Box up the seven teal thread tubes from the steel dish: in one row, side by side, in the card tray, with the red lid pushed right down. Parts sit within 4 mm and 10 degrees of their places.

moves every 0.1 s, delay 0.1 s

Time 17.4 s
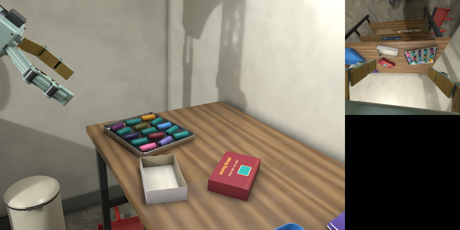C522 R436556440567571522473496596176e354383396

hold
B496500500
B485500500
B470500500
B456500500
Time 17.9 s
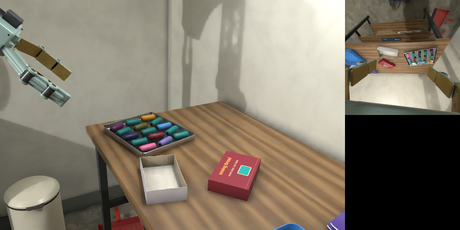C522 R431556437567571522473496596176e349383393

B447499499
B445499499
B447500499
B455500500
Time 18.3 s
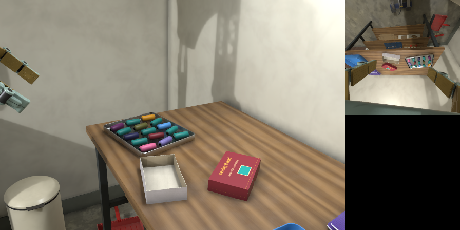C522 R411556426567571522473496596176e330383382

B467500500
B482500500
hold
hold
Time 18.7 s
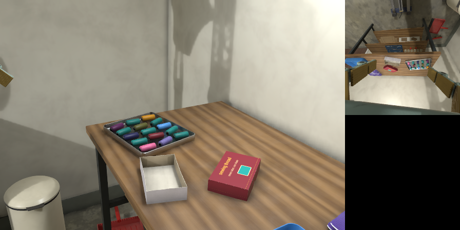C522 R403555421567570522473496596176e321383378

hold
hold
hold
hold
R511499499502506500460
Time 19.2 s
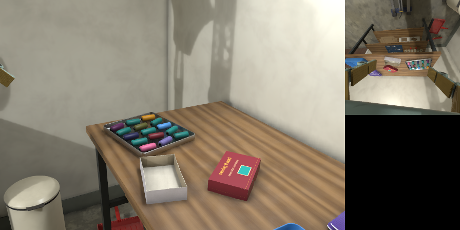C522 R404556422567571522473496596176e322383378

R522498498505512500460
R528498497507516501460
R529497496507517500460
R528497496507518500460
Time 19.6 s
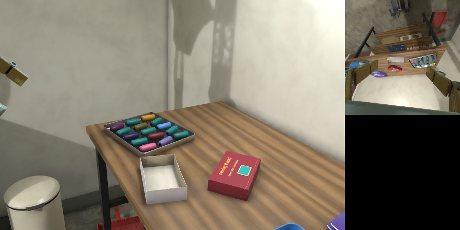C522 R412555421570570515490488599155e325385380

R527499496507518500460
R525499496508518500460
R523499497508517500460
R522500498508517500460
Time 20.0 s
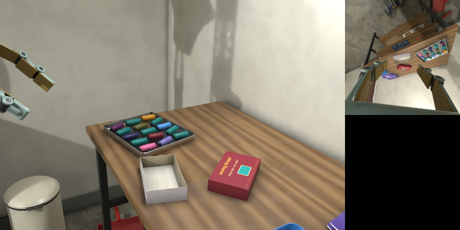C522 R424554419571570505516477596097e328388382

R521500499509517500460
R520501499509517500460
R518501499509517500469
R517502500509517500500
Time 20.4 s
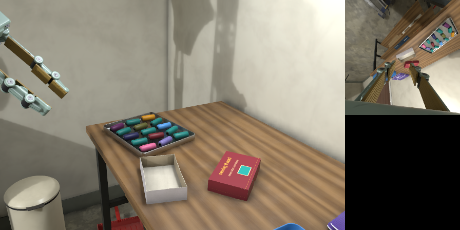C522 R432554419570571496539466585039e332391384

R516502502510517501500
R515502503510516501500
R514503504510516501500
R513504505510516501500
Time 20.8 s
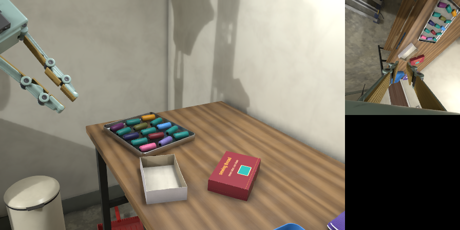C522 R439555420567574489560456567030e336394386

R512504506510515501500
R511503507511515501500
R511504509512515501500
R511504510512515502500
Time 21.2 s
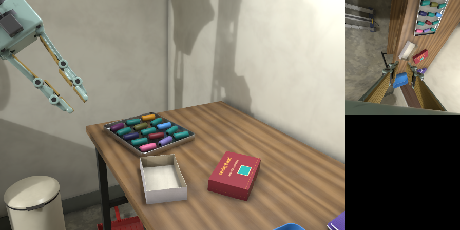C522 R444557422562577486574449544030e340397388

R511504512511515502500
R510504513511515502500
R510504514512515502500
R510504515513514502500
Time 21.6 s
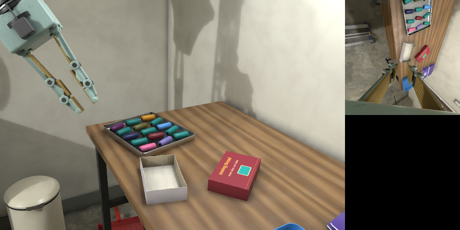C522 R448559428556582485583446517030e344401390

R510503517513514502500
R510503518513514502500
R510502519513514502500
R510502520513514502500
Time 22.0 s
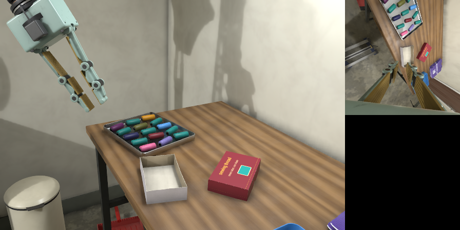C522 R452560435550586489585449488030e348404391

R510501522513514502500
R511500523513513502500
R511500524513513502500
R511500525514513503500
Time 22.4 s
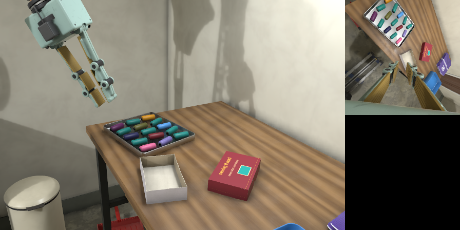C522 R457561444545589494582457462030e351408393

R511498526515513503500
R512496526515513502500
R513495528515513502500
R514496529514512503500
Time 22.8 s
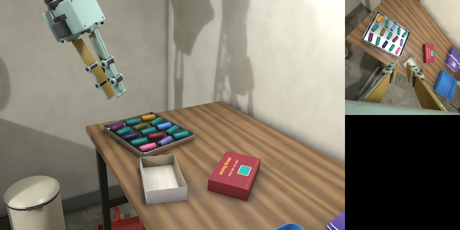C522 R461560455541591503573470439030e355411394

R514494529515512503500
R514492529515512503500
R513491528515512503500
R512492525513509502500
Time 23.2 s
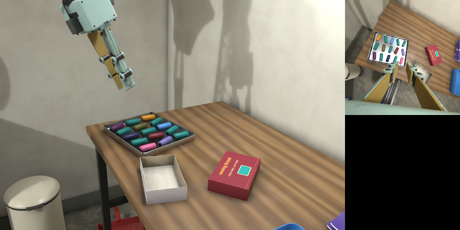C522 R467557468537592514560487421030e358415395

R510493519511507501500
R506494512508504500500
R504497507505502500500
R501499503
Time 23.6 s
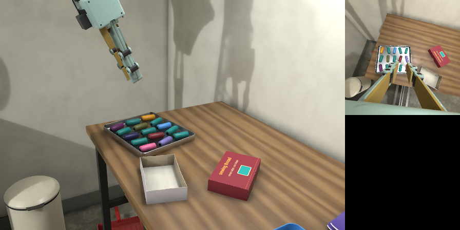C522 R471555475537590522552499415030e360417395

hold
hold
R500502500
R500507500e500507500
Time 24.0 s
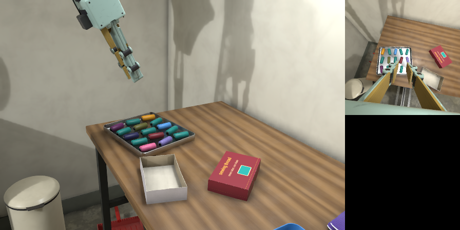C522 R471554475537590523552500415030e360417395

R500514500e500515500
R500521500e500521500
R501525500e501524501
R500527500e501525501
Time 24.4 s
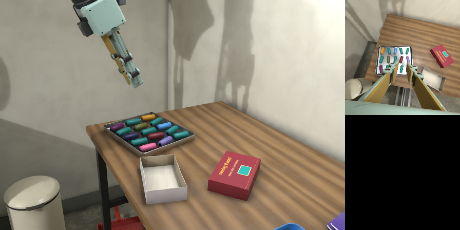C522 R471561475537590523552500415030e360424395

R500526500e501524501
R500522500e500522500
R500521500e500522500
R500522500e500523500
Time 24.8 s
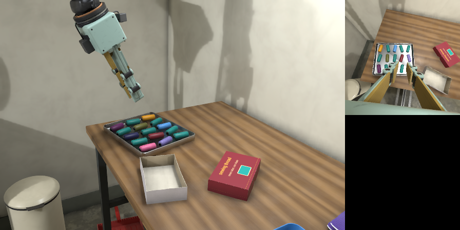C522 R471572475537590523552500415030e360434395

R500523500e500523500
R500523500e500523500
R500522500e500522500
R500517500e499520499
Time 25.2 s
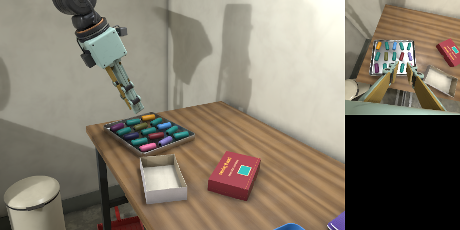C522 R471582475537590523552500415030e360444395

R500509500e498513499
hold
hold
hold
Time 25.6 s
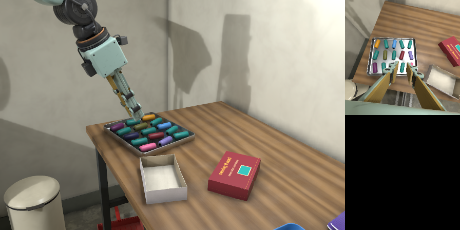C522 R471585475537590523552500415030e360447395

hold
hold
R504512500500502500500
R508525501500503500500
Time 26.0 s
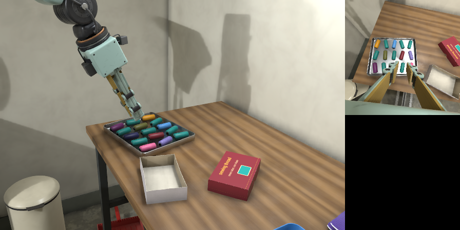C522 R471585475537590523552500415030e361448395

R509537502499504501500
R506537501500504500500
R503533501
R501528500
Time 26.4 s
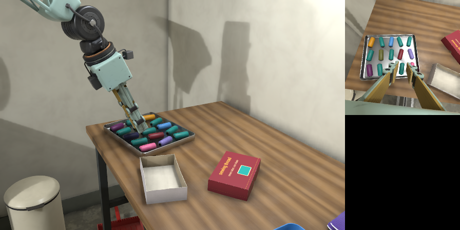C522 R474600476537591520547500412030e366457400

R500521500
R500515500500500500500
R500508499
hold
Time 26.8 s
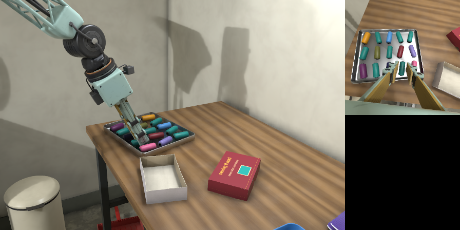C522 R474608476538590520547500412030e368460401

hold
hold
R500500500500500500488
hold
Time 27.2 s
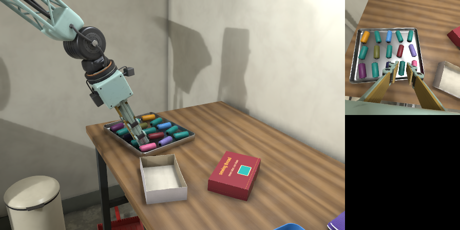C522 R474608476538590520547500412030e368460401

hold
hold
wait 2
R500486500
R500472498
